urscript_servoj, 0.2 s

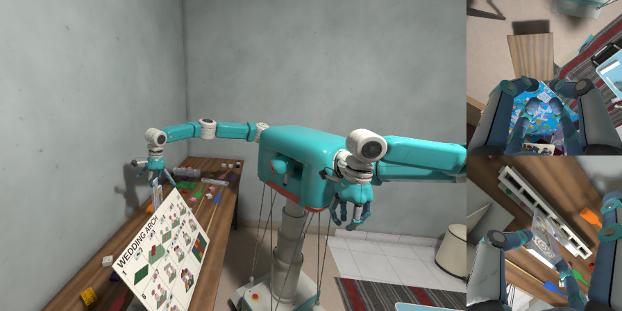R joints 93 37 -81 43 -87 88 -27, 643 -269 258, 9 -8 -99, -61 -79 1, 42, tips 0 -28 123, 85 0 117, 0 27 123, -90 0 114. L joints 66 113 -42 128 -60 95 -90, 286 412 360, 0 0 -100, -62 -78 0, 23, tips 0 18 123, 18 0 123, 0 -18 123, -18 0 123. Torso joints 449. Base. Camera 805 667 710, -49 -80 -33, -86 51 3
servoj([1.6228, 0.6437, -1.4115, 0.7514, -1.5143, 1.5398, -0.4799]) # right
rq_move(171) # right
set_thumb([0.000, -0.028, 0.123]) # right
set_index([0.085, 0.000, 0.117]) # right
set_middle([0.000, 0.027, 0.123]) # right
set_ring([-0.090, 0.000, 0.114]) # right
servoj([1.1452, 1.9645, -0.7363, 2.2329, -1.0547, 1.6662, -1.5633]) # left
rq_move(208) # left
set_thumb([0.000, 0.018, 0.123]) # left
set_index([0.018, 0.000, 0.123]) # left
set_middle([0.000, -0.018, 0.123]) # left
set_ring([-0.018, 0.000, 0.123]) # left
set_torso([0.449])
set_base([0.000, 0.000, 0.0000])

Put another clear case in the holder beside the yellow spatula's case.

servoj([1.6245, 0.5484, -1.4091, 0.5183, -1.5005, 1.5584, -0.6234]) # right
rq_move(200) # right
set_thumb([0.000, -0.025, 0.122]) # right
set_middle([0.000, 0.022, 0.121]) # right
servoj([1.1463, 1.9626, -0.7351, 2.2335, -1.0542, 1.6683, -1.5603]) # left
set_thumb([0.000, 0.019, 0.123]) # left
set_index([0.018, 0.000, 0.124]) # left
set_base([0.000, 0.000, -0.0001])
